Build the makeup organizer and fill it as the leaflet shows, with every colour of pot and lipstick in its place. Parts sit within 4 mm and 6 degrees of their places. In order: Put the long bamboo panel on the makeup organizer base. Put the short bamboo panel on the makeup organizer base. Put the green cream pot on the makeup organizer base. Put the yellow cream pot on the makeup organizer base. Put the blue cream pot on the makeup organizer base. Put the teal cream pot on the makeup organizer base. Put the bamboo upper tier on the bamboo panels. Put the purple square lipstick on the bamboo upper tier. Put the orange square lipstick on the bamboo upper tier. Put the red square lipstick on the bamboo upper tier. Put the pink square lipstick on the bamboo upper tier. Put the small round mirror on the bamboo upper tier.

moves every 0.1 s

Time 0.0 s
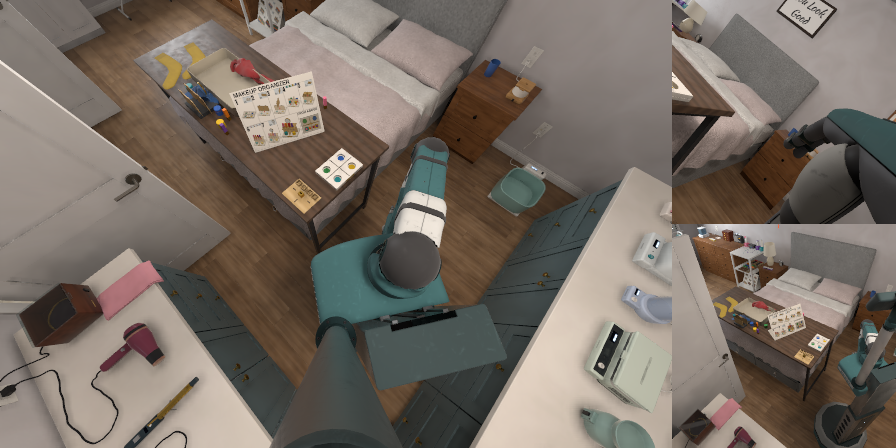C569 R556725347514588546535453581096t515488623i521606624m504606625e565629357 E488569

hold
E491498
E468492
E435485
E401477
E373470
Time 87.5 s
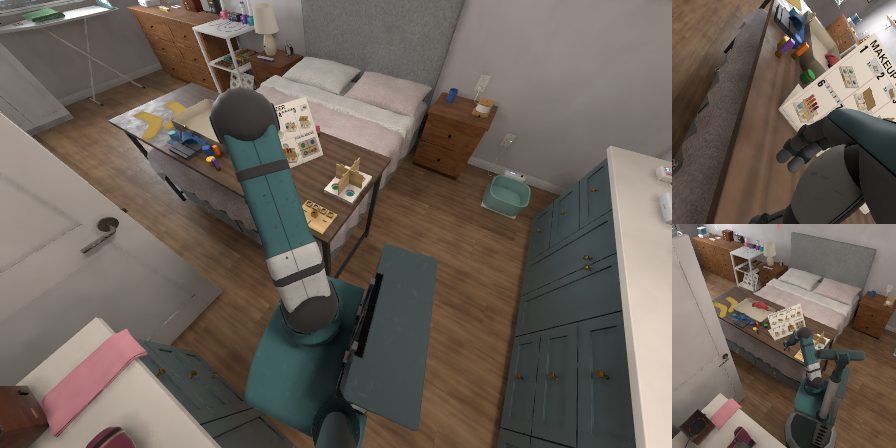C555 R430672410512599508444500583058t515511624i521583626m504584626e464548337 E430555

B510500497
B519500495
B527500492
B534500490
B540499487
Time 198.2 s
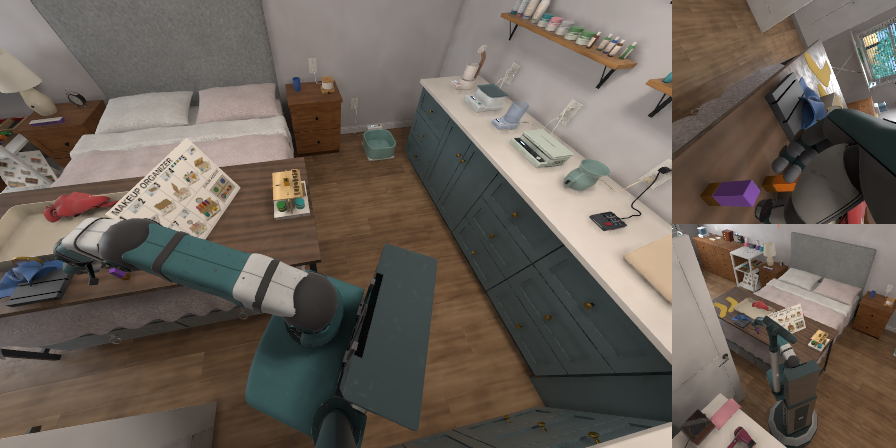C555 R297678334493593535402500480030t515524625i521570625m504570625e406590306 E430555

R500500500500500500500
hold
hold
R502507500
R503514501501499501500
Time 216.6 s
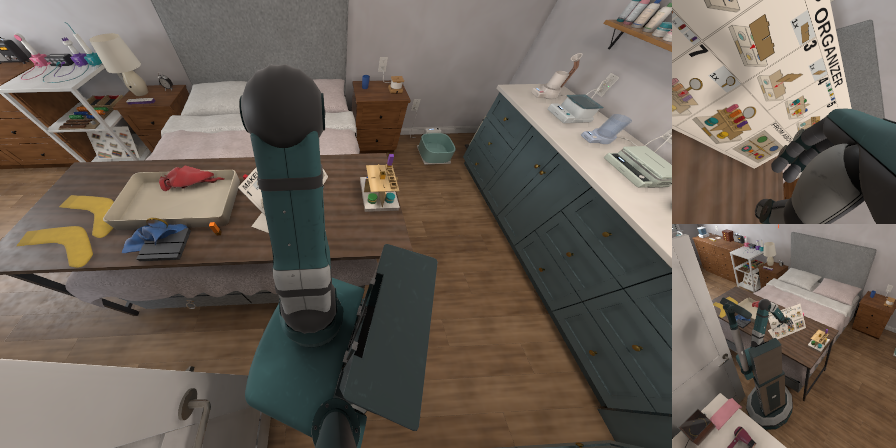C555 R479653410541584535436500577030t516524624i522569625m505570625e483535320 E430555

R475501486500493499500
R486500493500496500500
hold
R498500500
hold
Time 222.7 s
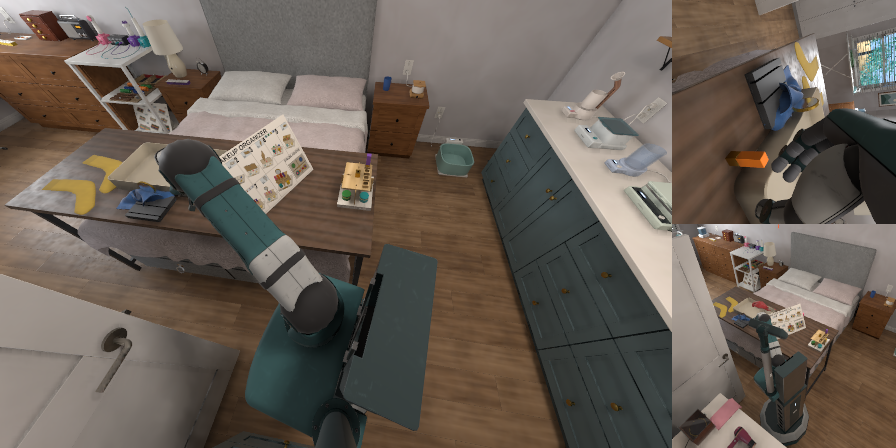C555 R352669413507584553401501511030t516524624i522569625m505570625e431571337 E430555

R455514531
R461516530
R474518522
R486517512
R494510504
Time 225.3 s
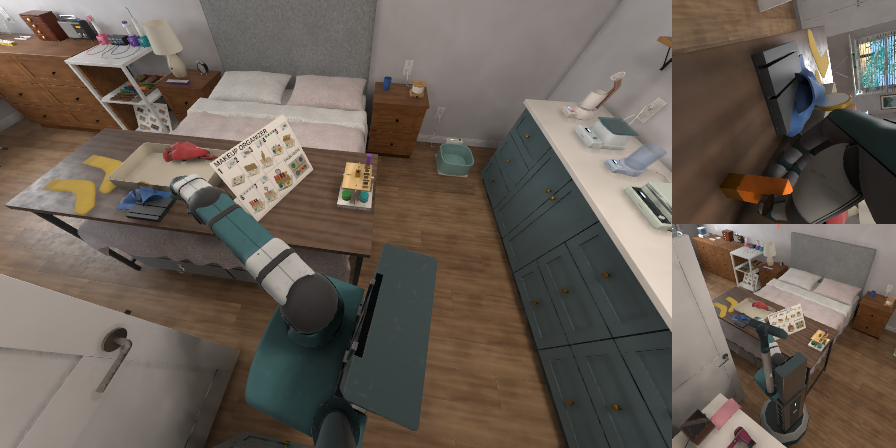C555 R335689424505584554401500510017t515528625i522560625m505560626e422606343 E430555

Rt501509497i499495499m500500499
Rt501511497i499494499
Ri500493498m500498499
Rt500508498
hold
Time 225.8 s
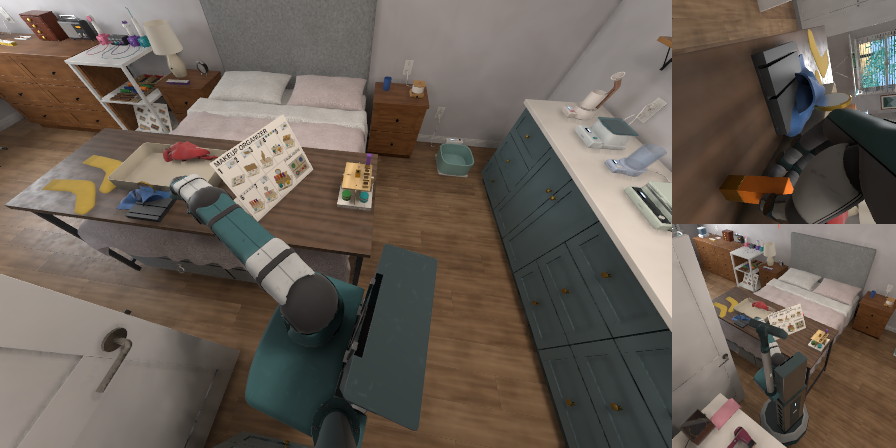C555 R335689424505584554401500510015t515530624i521559626m504561625e422606343 E430555

hold
R500491500
R501482499
R504474497
R509472492
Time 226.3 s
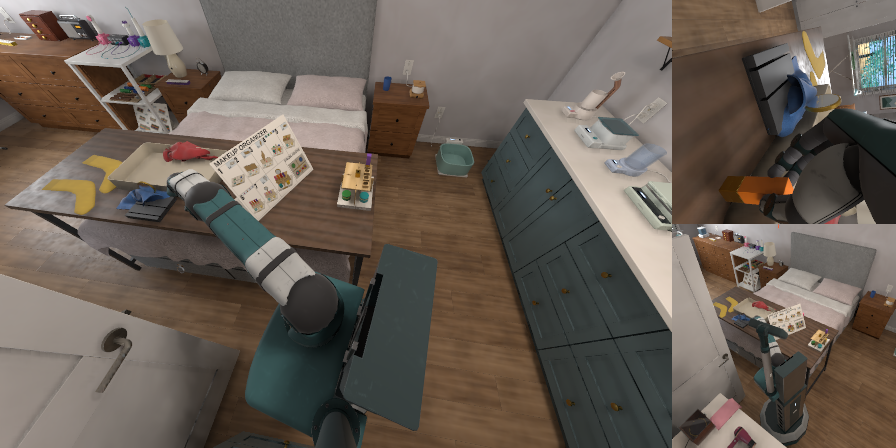C555 R336683424505584554401500510015t515530624i522559626m504561625e422600343 E430555

R521474482
R533479472
R540481467
R542482466
R543483469
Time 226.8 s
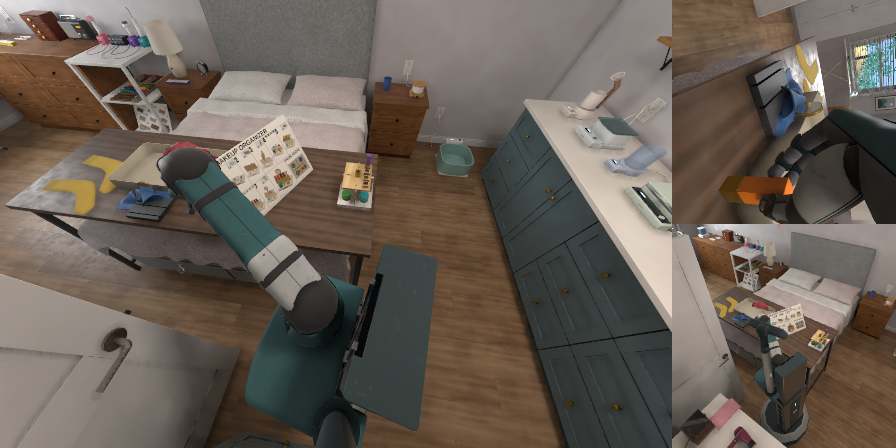C555 R352672410505584554401499510015t514530624i522559626m504561625e430571336 E430555

R545484471499501499500
R548484474499502499500
R549485477499503499500
R551486481499504499500
R552488484499505499500
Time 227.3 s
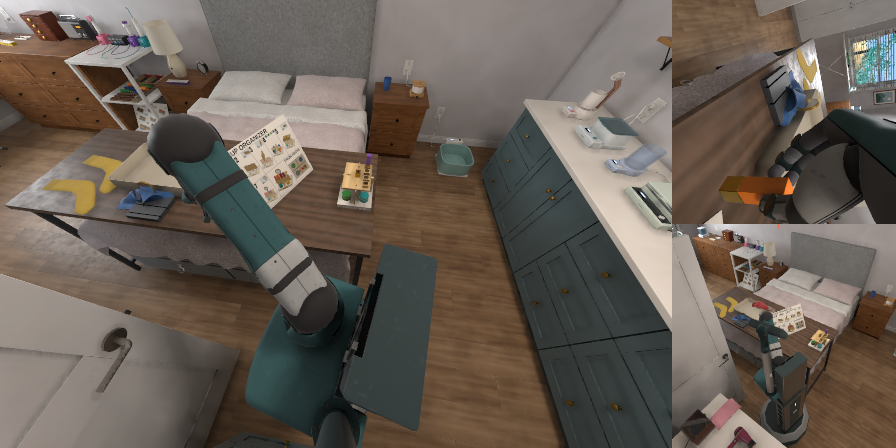C555 R376664396507584554401499514015t514530624i522559626m504561625e443551328 E430555

R553488487499505499500
R555489491500506499500
R556490496500508500500
R556491500499509500500
R557491504499510499500
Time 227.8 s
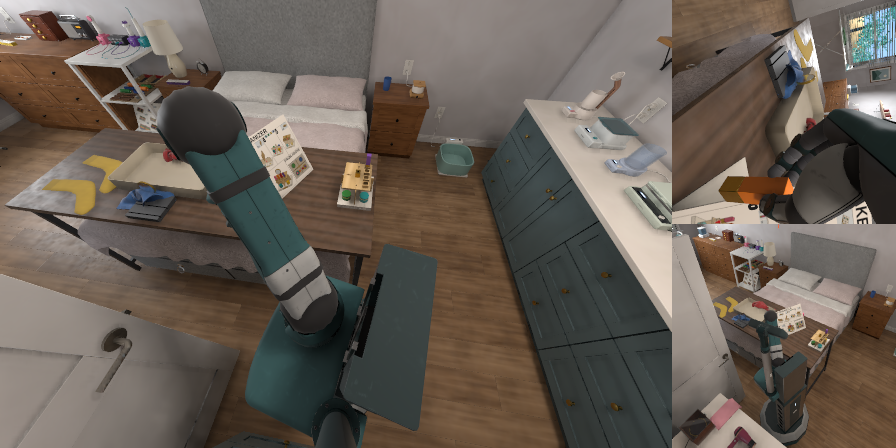C555 R401659391512584553403499524015t514530624i522559626m504561625e458540321 E430555

R557492508500511499500
R557492511500512499500
R557493513500512499500
R557494514500513499500t501507499i499492498
R557494515500513499500
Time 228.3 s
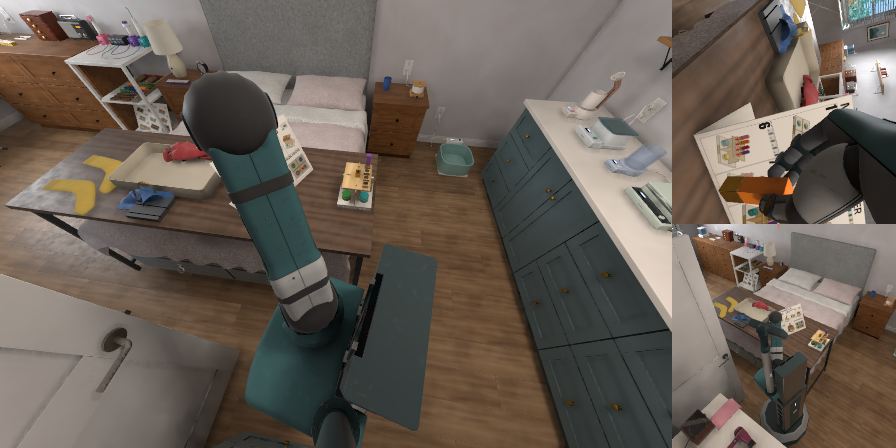C555 R431654395524584549410500544015t514530624i521559626m504561625e470535317 E430555

R556494517500514500500
R557494518500514500500
R557494519500514499500
R557494519500514499500
R557494519500514499500
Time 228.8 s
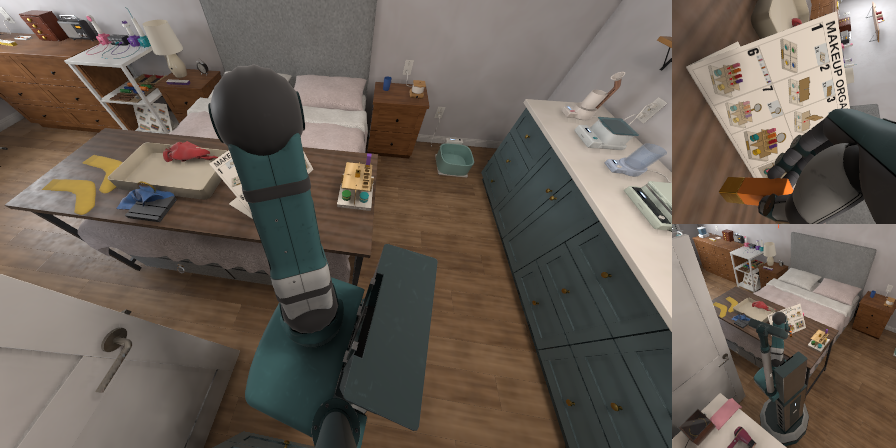C555 R456652402533584542422500562015t514529625i521558626m504560625e478533316 E430555

R558494519500514499500
R558494519500514499500
R558495519500513499500
R557495519500513499500
R558494519500513500500
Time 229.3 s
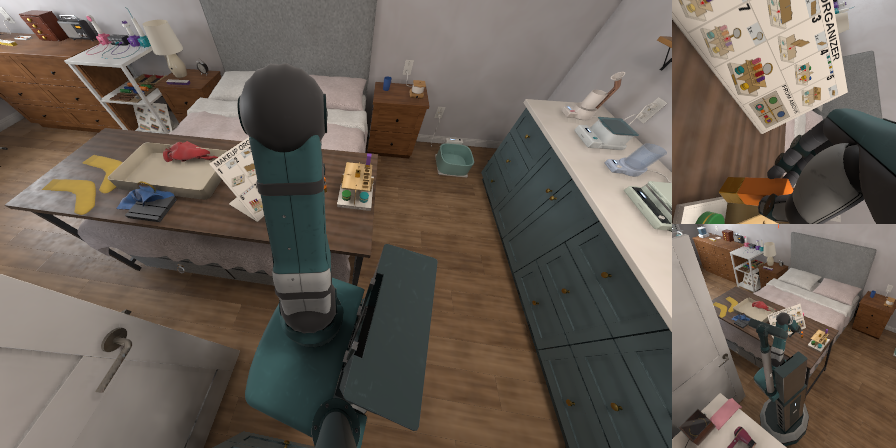C555 R486649412543584532440500580015t514529625i521558626m504560625e485534318 E430555

R558494518500513500500
R557494518501512499500
R555495517501511499500
R552495516500510499500
R542496513500508499500
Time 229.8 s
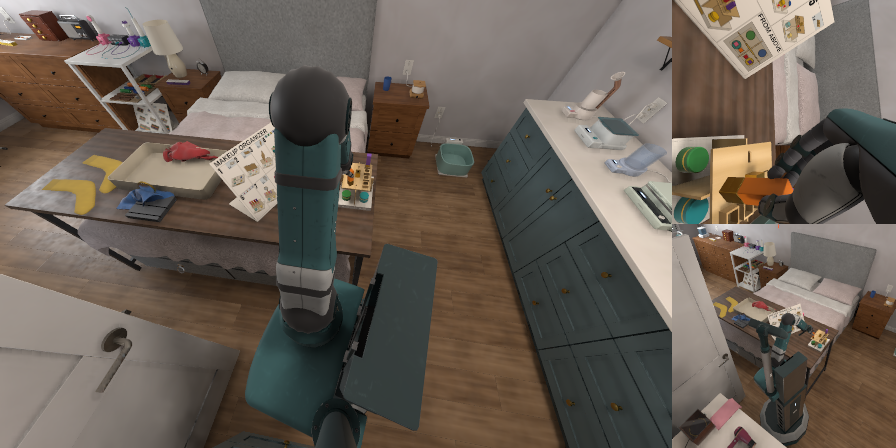C555 R513646420549584523457500590015t514529625i521558626m504560625e492536323 E430555

R530497509500505499500
R516498504500503500500
R507499501
hold
hold
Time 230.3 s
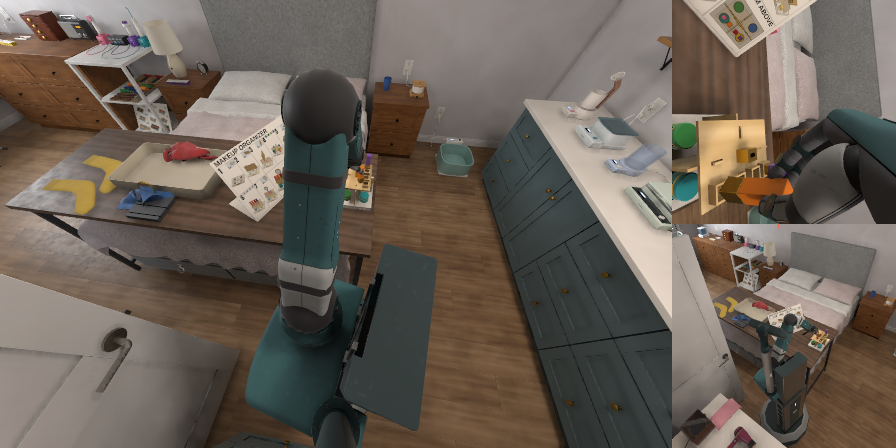C555 R521645422550584520462500592015t514529625i521558626m504560625e495537325 E430555

hold
hold
B503500505
B512500518
R498500501 B526501534
B538501546
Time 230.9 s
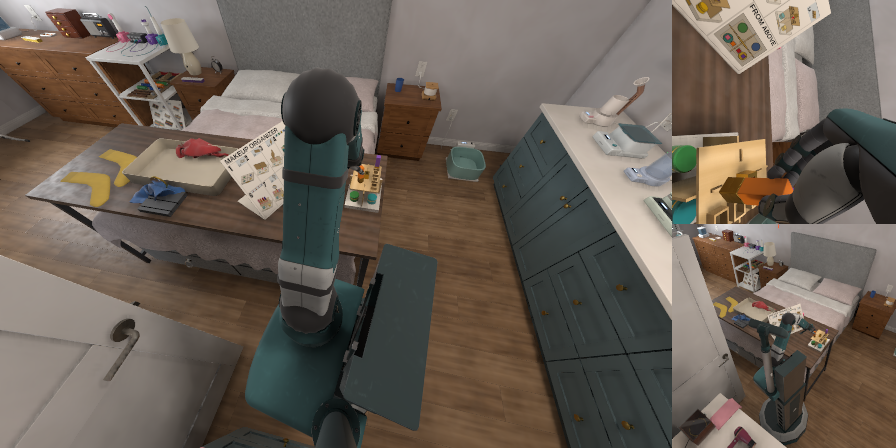C555 R520645422549584520462500592015t514529625i521558626m504560625e493537325 E430555

R497500501500500499500 B544501552
B545502557
B542501556
B535501545
B523500529
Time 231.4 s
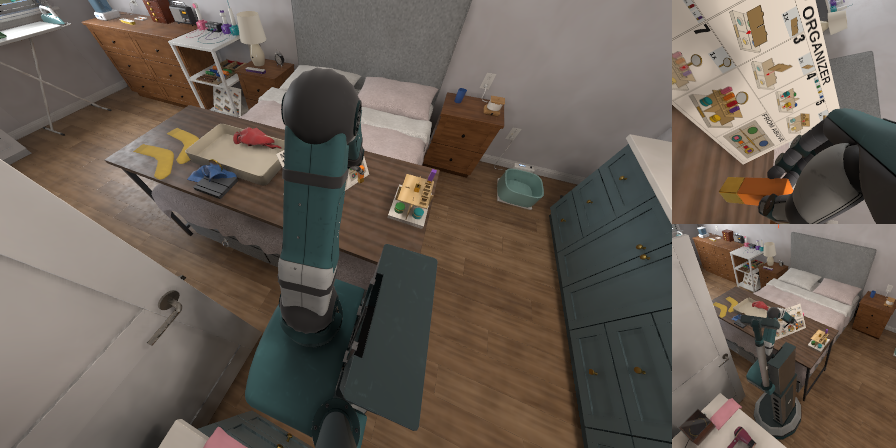C555 R521645422550584520462500592015t514529625i521558626m504560625e495537325 E430555

B511499510
R503500499 B505499493
B509499482
B517499469
R498500501 B525498455
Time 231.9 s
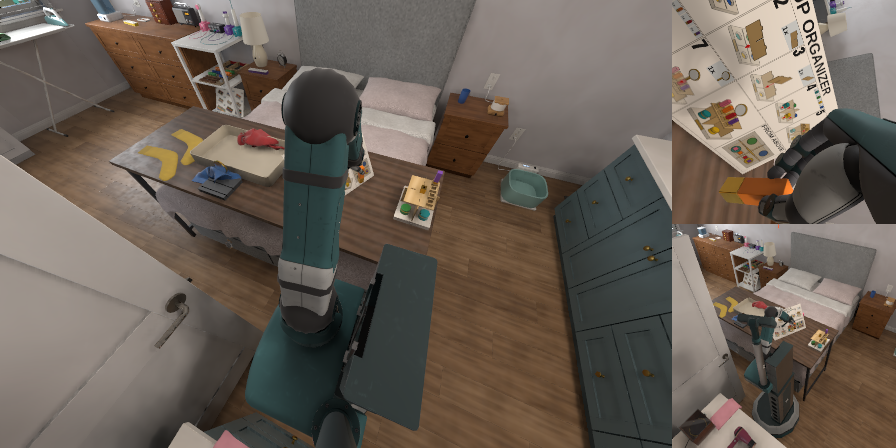C555 R521645422550584521462500592015t514529625i521558626m504560625e494537325 E430555

Rt502509498m500499500 B532498442
B537497433
R500500500 B541496426
B543496421
B545496421
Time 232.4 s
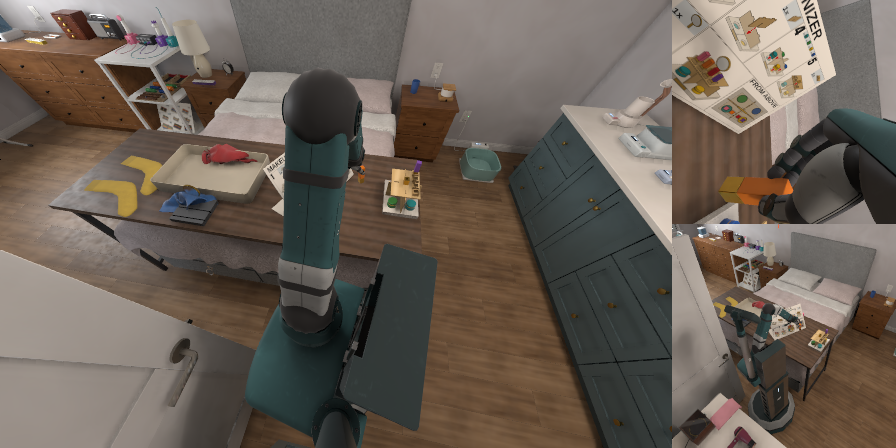C555 R522645422550584520462500592015t514529625i521558626m504561626e495537325 E430555

B545496420
B544496422
B541496428
B537497436
B532497446
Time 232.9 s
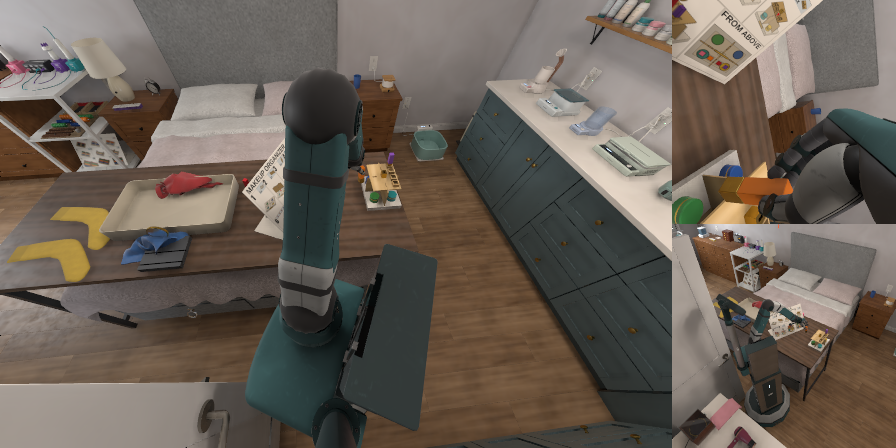C555 R522645422550584520462500592015t514529625i521558626m504561626e495537325 E430555

B526498455
R500499500 B520498467
B512499480
hold
R500500499
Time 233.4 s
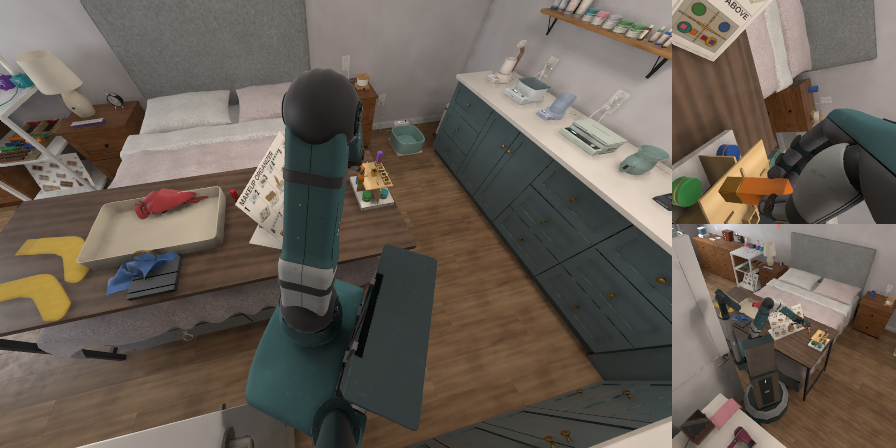C555 R522645422550584520462500592015t514529625i521558626m504561626e495537325 E430555

hold
hold
R501500501 B500500500
R508502506500502500500
R517504513500504501500
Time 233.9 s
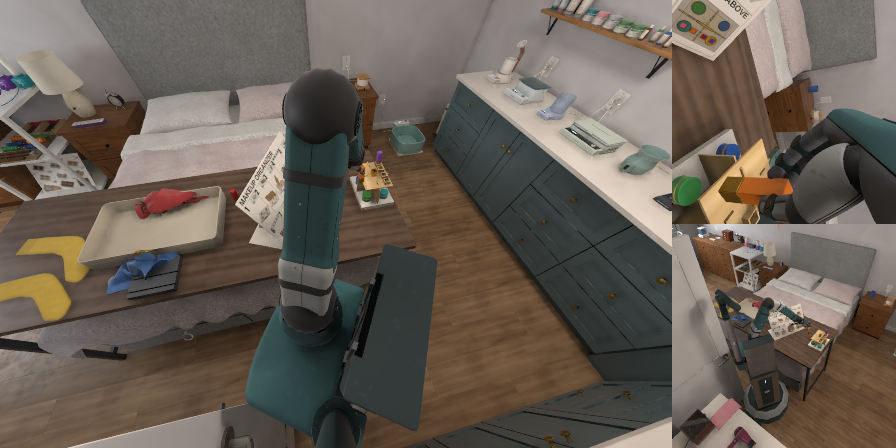C555 R523645423550584520463500593015t514529625i521558626m504561626e495538326 E430555

R527507522501506502500
R536508529501507502500
R541509532501508502500
R542509533501508502500
R540509532502507502500
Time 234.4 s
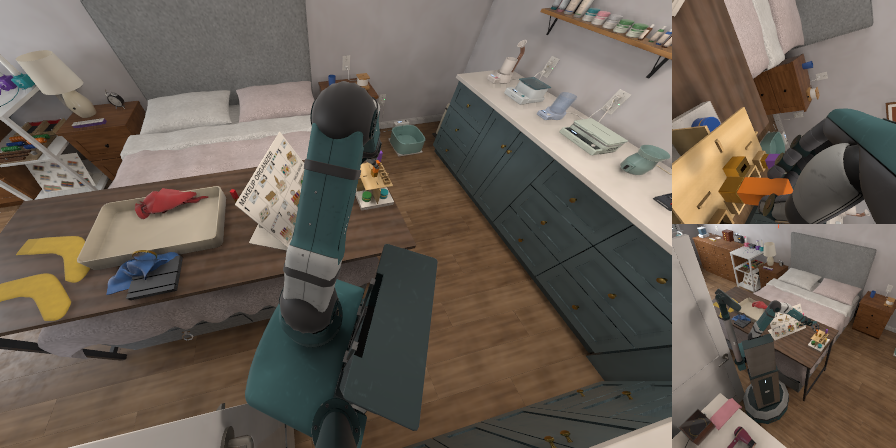C555 R540650437549586514475498597015t514529625i521558626m504561626e503547338 E430555

R536509529502507502500
R526511520
R514513511501502500500
R505509503501501500500
hold
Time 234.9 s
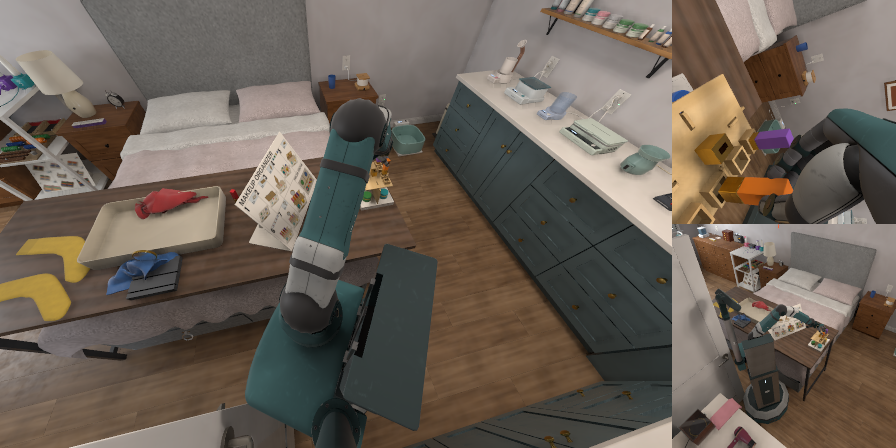C555 R551655446548587512481496598015t514529625i521558626m504561626e509556346 E430555

hold
R500499500
hold
hold
R500501500501500500500
R500503499502501500500
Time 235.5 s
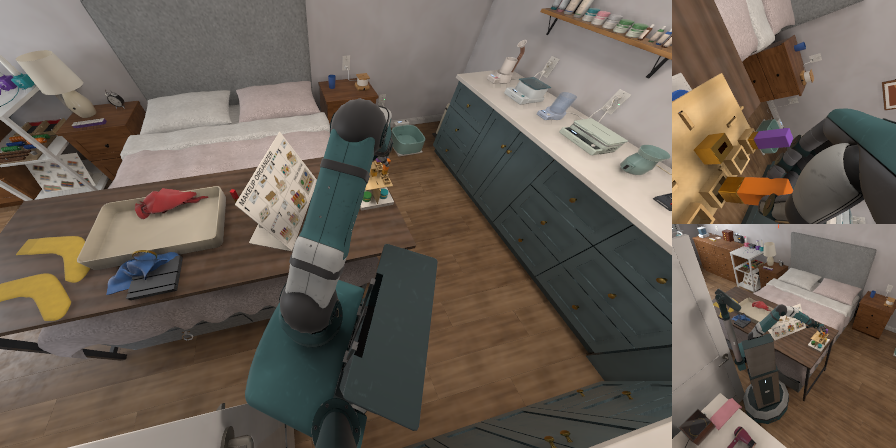C555 R551655446548587513482495598015t514529625i521558626m504561626e509556346 E430555

R500505499
R500505499
R500505500
R500504500
hold
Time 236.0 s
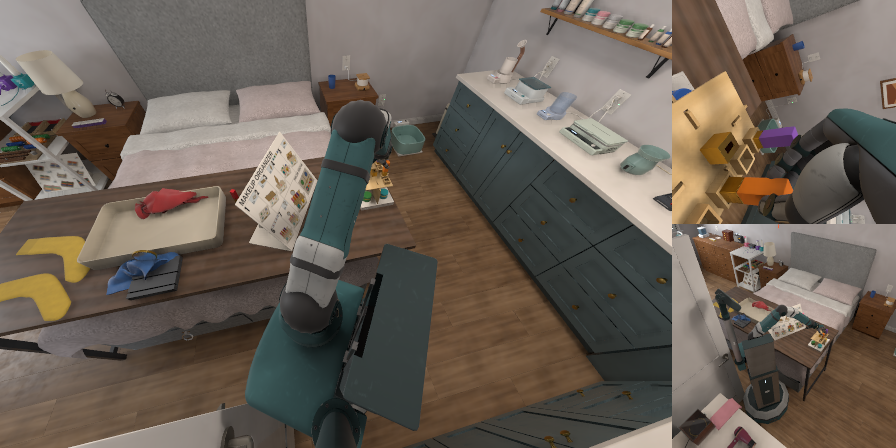C555 R551658446548587514482494598015t514529625i521558626m504561626e509557347 E430555

hold
hold
R499503500
R499506500
R499507499
R500506499501500499500t501506498i500495498
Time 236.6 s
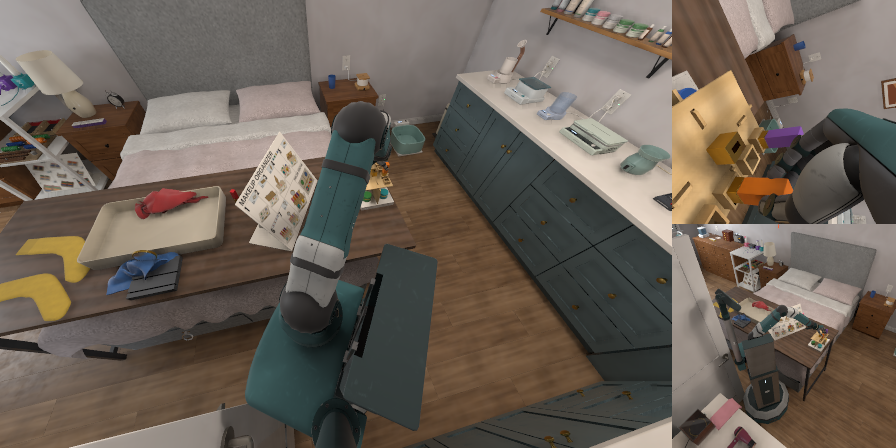C555 R551660446548587514482494598015t514529625i521558626m504561626e510558347 E430555

Rt500502500i500498500m500499500
Rt500499500i500501500m500501500
Rt500497500i500503500m500504500
Rt500495500i500505500m500506500
Rt501494500i500511500m500507500
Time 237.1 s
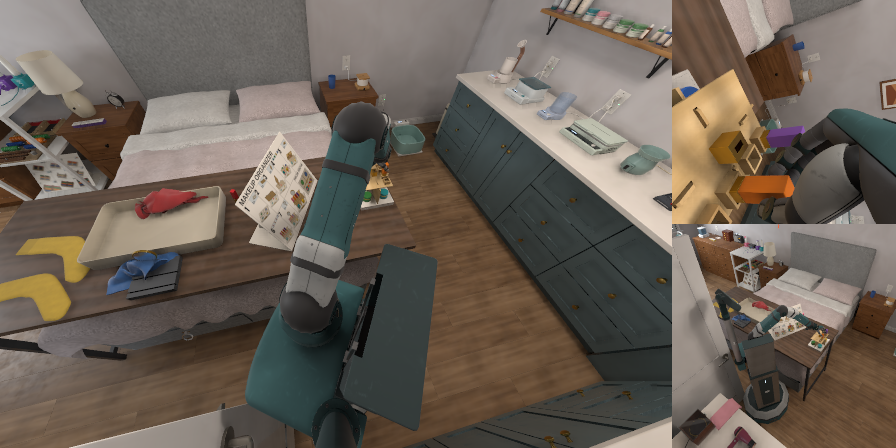C555 R551661446548586515482493598023t514525625i521562626m504565626e510558348 E430555

Rt501499500i500508500m500504500
Ri500504500
hold
R499500500
Rt500501500
hold
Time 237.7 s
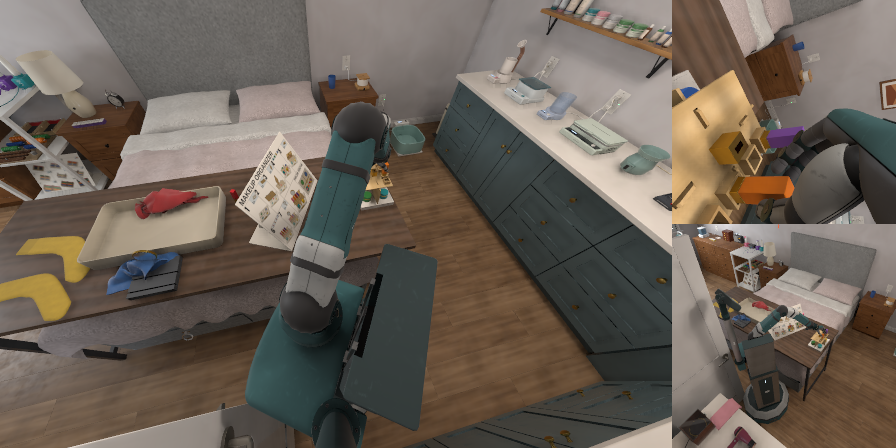C555 R551661446548586515482493598028t515525625i521568626m504568626e510558348 E430555

hold
R500491500
R499482500t500499500i500501500m500501500
R493475498500499500500
R484475495499497500500
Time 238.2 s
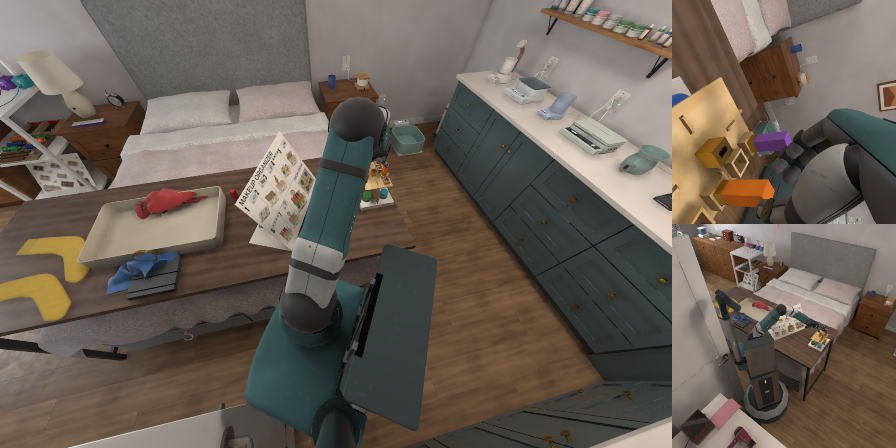C555 R549653445548586515481493598029t515525625i521569626m504569626e508555345 E430555

R470478491499495499500
R457482488499493499500
R449484486499491499500
R448485485499490499500
R448485485499490499500
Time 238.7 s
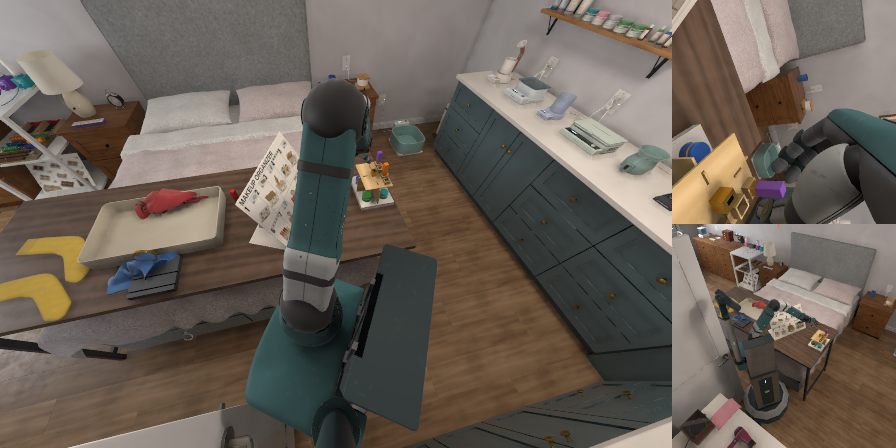C555 R527644439548585521467495594029t515525625i521569626m504569626e499545336 E430555

R448485485499490499500
R447485486499490499500
R447485486499490499500
R447486486499489499500
R446486486499489499500
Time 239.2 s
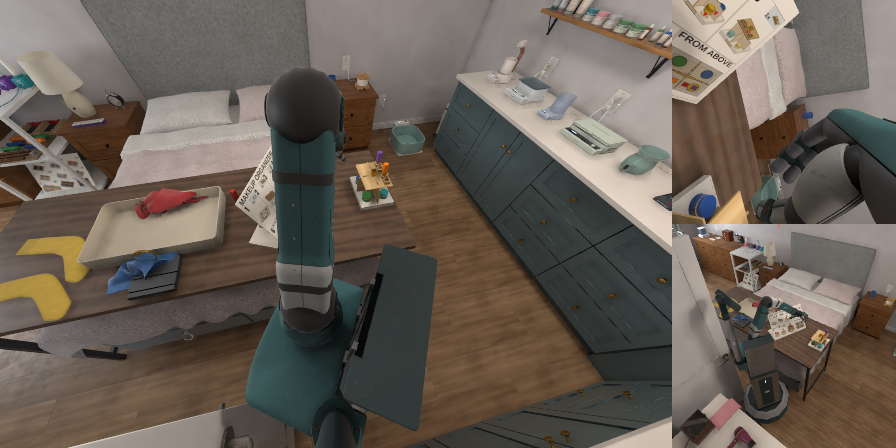C555 R500637431545584529450497586029t515525625i521569626m504569626e489537325 E430555

R445486487499488499500
R445487488499488499500
R445487490500488499500
R444488491500488499500
R444489492499487499500
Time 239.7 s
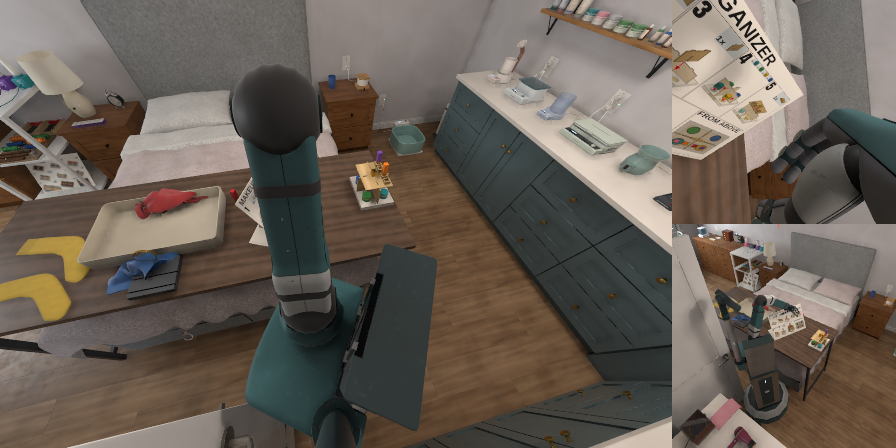C555 R473630426540583538432499574029t515525625i521569626m504569626e483533316 E430555

R443490493499487499500
R443491494500487499500
R443492496500488499500
R443492498500488499500
R442494500500488499500
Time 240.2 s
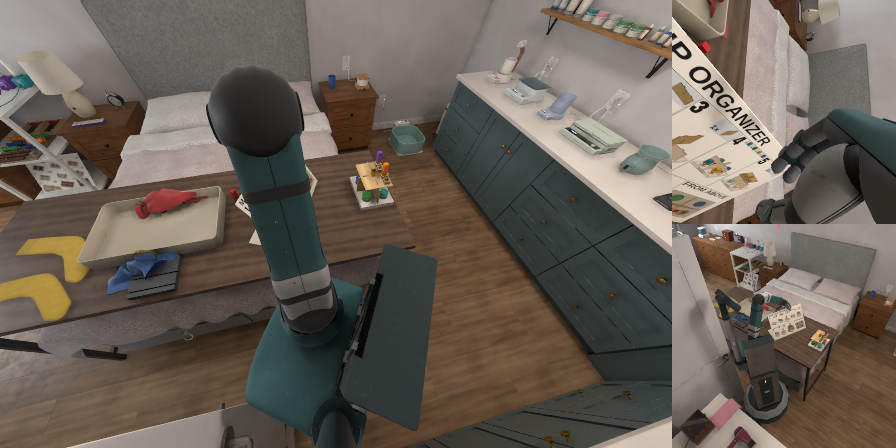C555 R448626424534583545419501559029t515525625i521569626m504569626e477533315 E430555

R442496501500488499500
R442496503500489499500
R443498504500489499500
R442501505501490499500
R443505505501490499500
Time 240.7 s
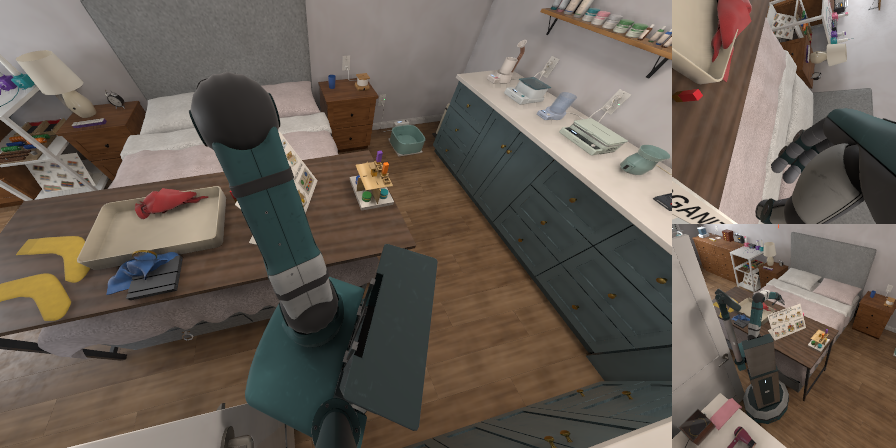C555 R416624427526582552408503540029t515525625i521569626m504569626e468537321 E430555

R444508506501490499500
R446514505501491499500
R448521505501492499500
R454530504501493499500
R461538504501494499500
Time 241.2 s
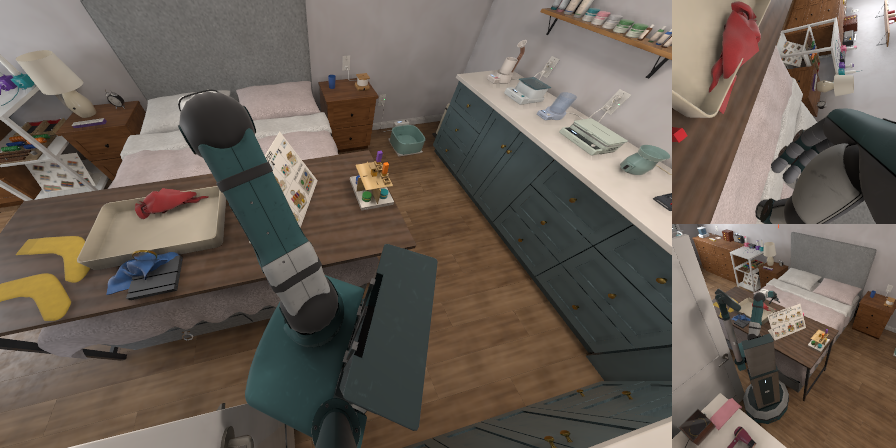C555 R391635430520581556404506526029t515525625i521569626m504569626e455547331 E430555

R469546503501495499500
R476551502501496499500
R481553501501496500500
R486553501501497500500
R491552501501498500500
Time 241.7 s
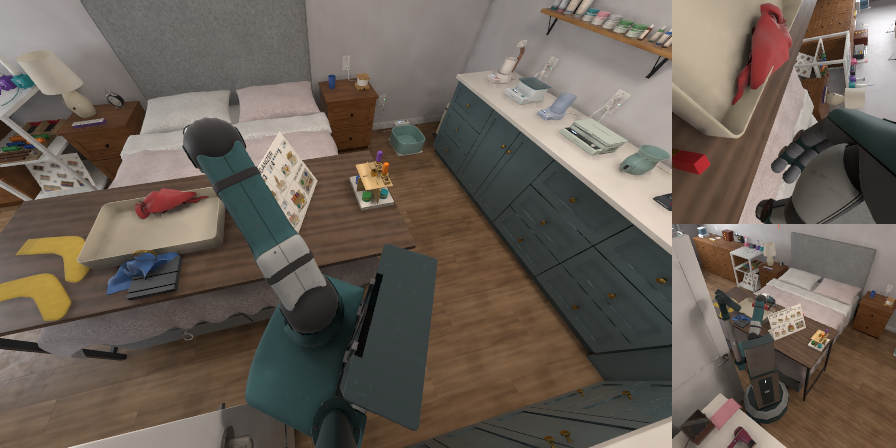C555 R381658431518580557402507520029t515525625i521569626m504569626e444562341 E430555

R495550500
R497538499
R499526499
R500513499
hold
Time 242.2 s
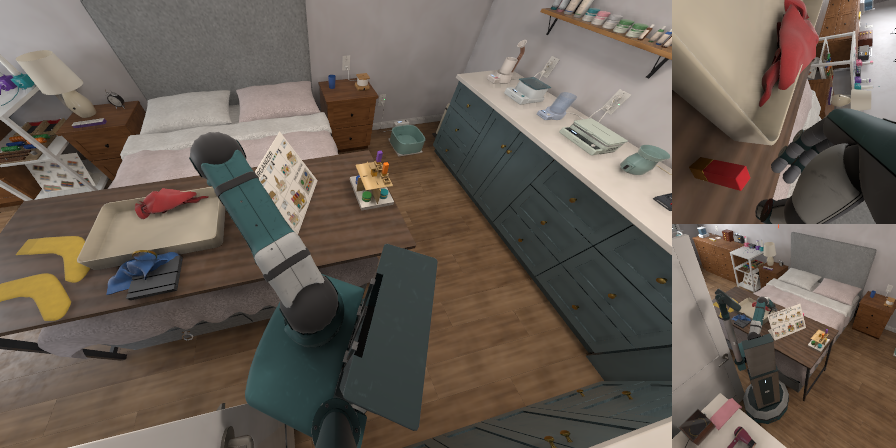C555 R380676431517580558402507520029t515525625i521569626m504569626e440572346 E430555

hold
hold
R499509500
R498518500499500500500
R498525500
R498525500
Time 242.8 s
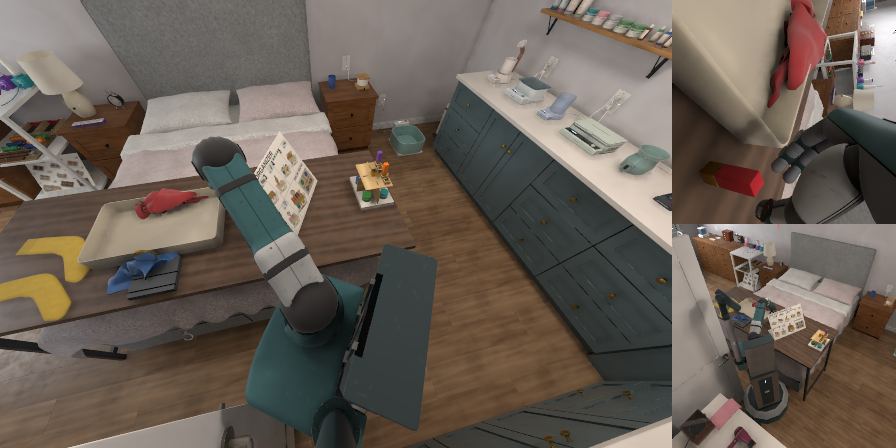C555 R379682431518580557402507520029t515525625i521569626m504569626e439576348 E430555

R499523500
R500518500
R500510500
hold
R500500499
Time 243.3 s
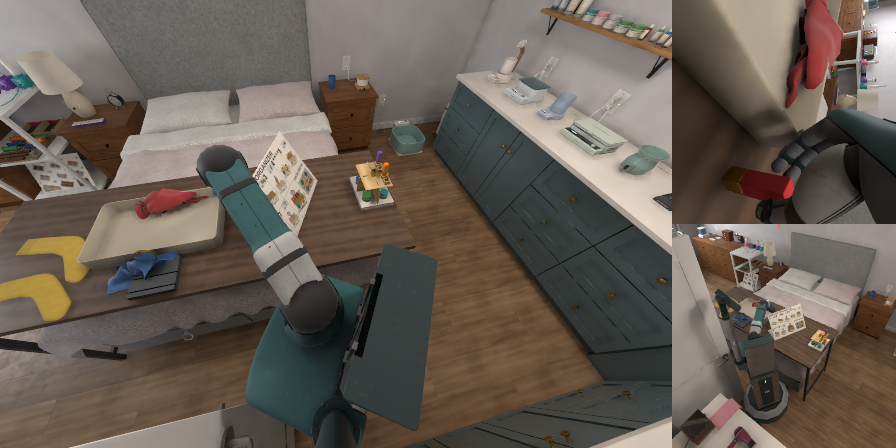C555 R379690432517580557402507520029t515525625i521569626m504569626e437581349 E430555

Rt500506500i500492500m500494500
hold
Rt500506499i500492499m500494499
Rt500505500i500492499m500494499
Rt501500500i500497500m500494500
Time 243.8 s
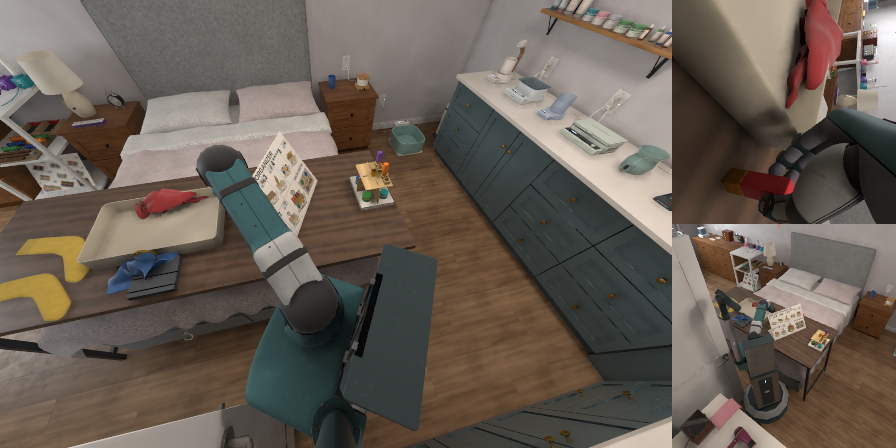C555 R379690431517580557402507520017t515530624i521561626m504562625e437581349 E430555

Ri500498499
Rt501505499i499497499m500500499
Rt500510497i499494498
Rt500512497m500501499
Ri500493498m500498499
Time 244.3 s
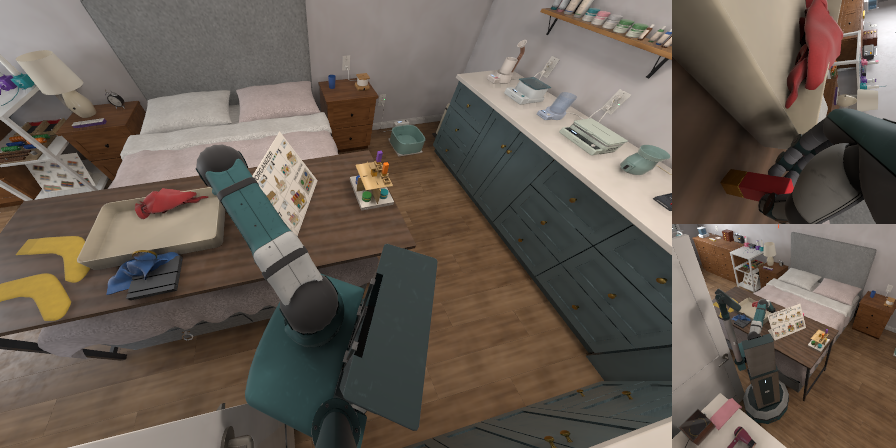C555 R379690431517580557402507520015t514531624i521560626m504561625e437581349 E430555

Rt501509498
Rt501508498
hold
R500498500
R500491500
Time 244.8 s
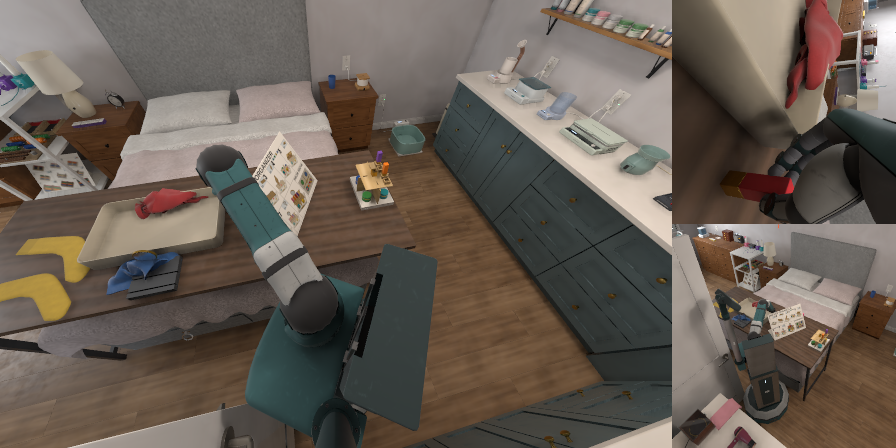C555 R379690431517580557402507520015t514530624i521560626m504561625e437581349 E430555

R500483500
R500476500
R500471500
R500461500
R501454496
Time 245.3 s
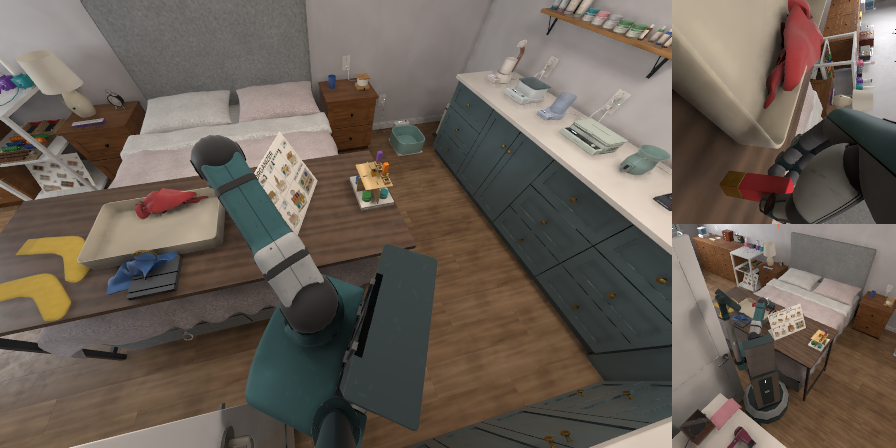C555 R379676431517580558402507520015t514530624i522560626m504561625e440572346 E430555

R501453486
R502457475499498500500
R503465464500497500500
R504472457500496500500
R505480452500495500500
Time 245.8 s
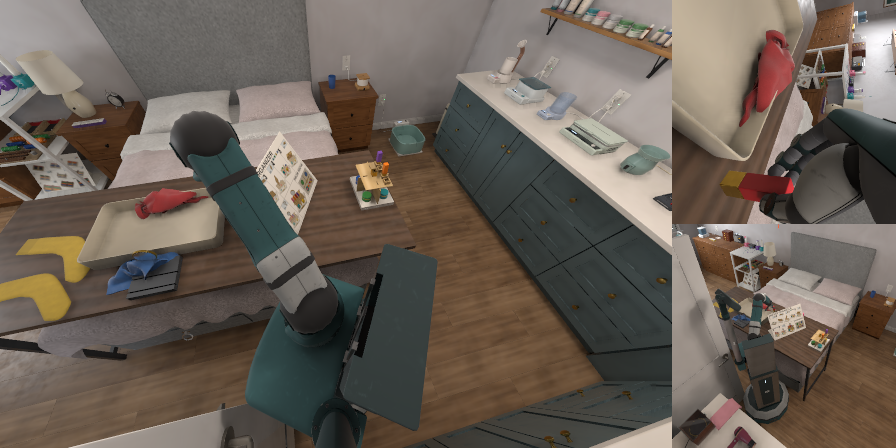C555 R380656417514580558401506515015t514530624i522560626m504561625e446554334 E430555

R505484450499495499500
R505489449499494499500
R505491448499494500500
R506493447500494500500
R505494447499493500500
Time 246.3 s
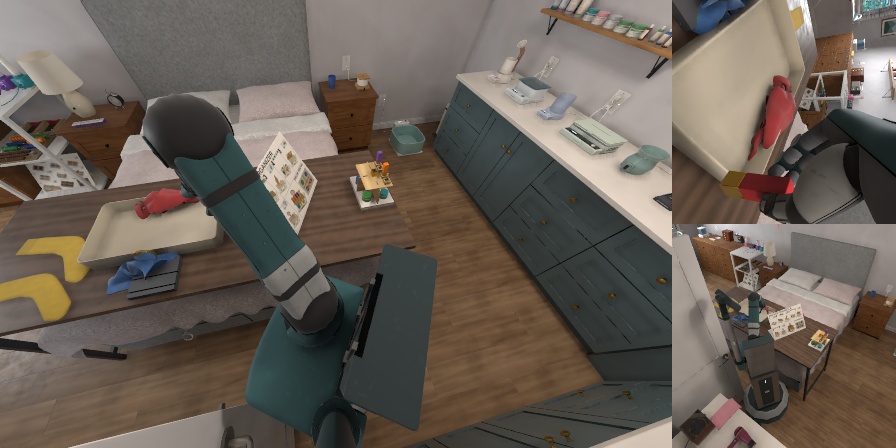C555 R383650391508580560400506505015t514530624i522560626m504561625e452541319 E430555

R505496447499493499500
R505498447499492499500
R505498449500492500500
R505498453500493500500
R504498464499494500500
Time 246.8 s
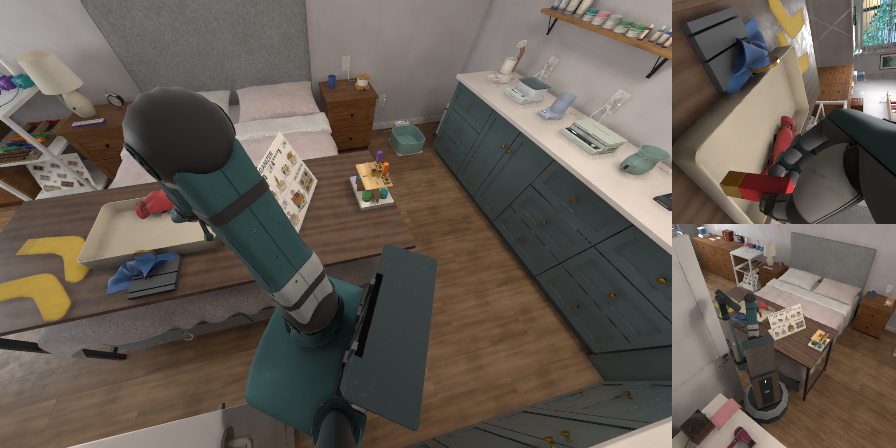C555 R386648365500580560401507492015t514530624i522560626m504561625e460534306 E430555

R502499475499496500500
R500500487
hold
hold
hold
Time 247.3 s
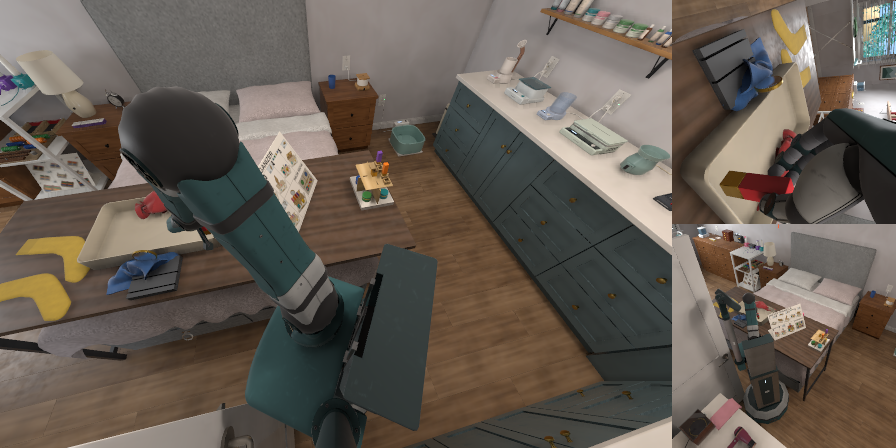C555 R386648359498580560401507488015t514530624i522560626m504561625e462533303 E430555

R500500499 B498500503
B491500513
B482500527
R501499499500499500500 B472499542
R501499499 B463498554
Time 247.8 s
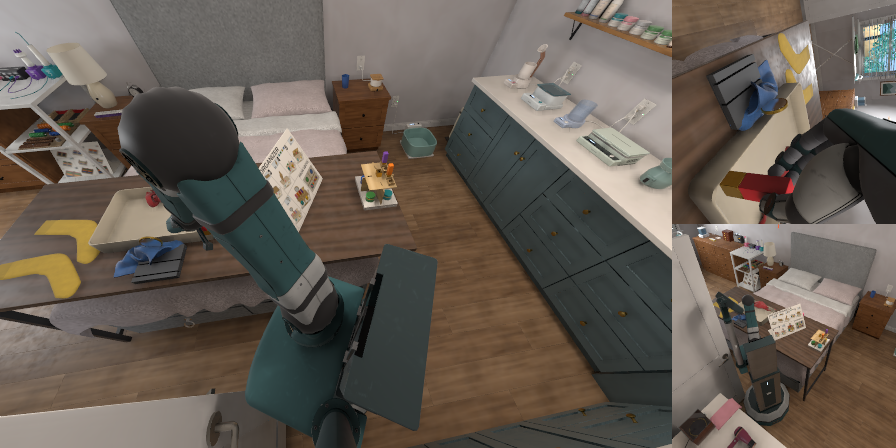C555 R386648358498580560401507488015t514530624i522560626m504561625e460533304 E430555

B456498564
R501499499 B452497570
B449496576
R500500499 B447496578
Rt502509498 B448496575
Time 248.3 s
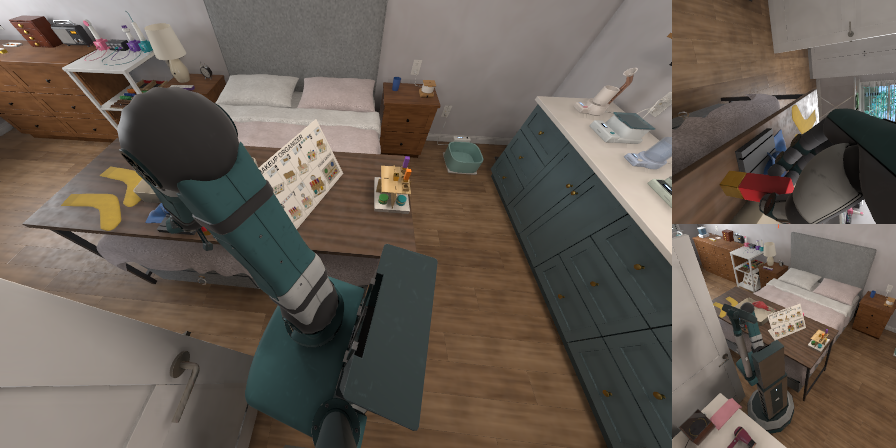C555 R386648358498580560401507488015t514530624i522560626m504561625e460533305 E430555

B451497571
B456497564
B462498554
R500500501500500500500 B470499542
B480499528
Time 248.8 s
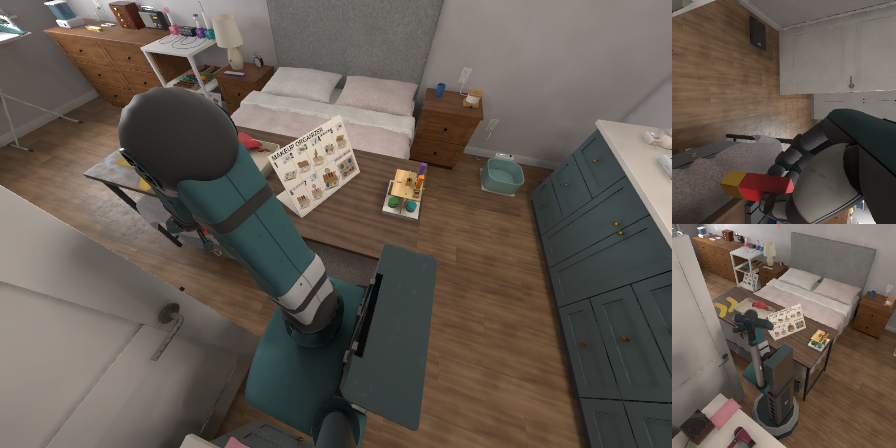C555 R386648358498580560401507488015t515530624i522560626m504561625e460533304 E430555

B490499516
R499501502 B493499507
B487499505
B474499509
B461499512
